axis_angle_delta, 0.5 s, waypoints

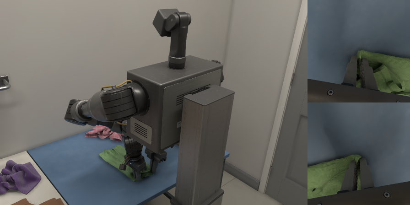R 209 -60 817, 1 15 -99, -100 5 0, 8. L 213 40 817, 0 -16 -99, 100 -5 1, 9. Base. Camera -666 824 1755, 65 -64 -41, -69 -72 4

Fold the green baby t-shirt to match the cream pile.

right position: 0.4 -0.1 -0.3; rotation: -0.98 0.15 0.10 0.1; gripper: 0.8
left position: 0.5 0.0 -0.3; rotation: 0.79 0.31 0.52 0.1; gripper: 0.9
base: 0.0 0.0 0.0
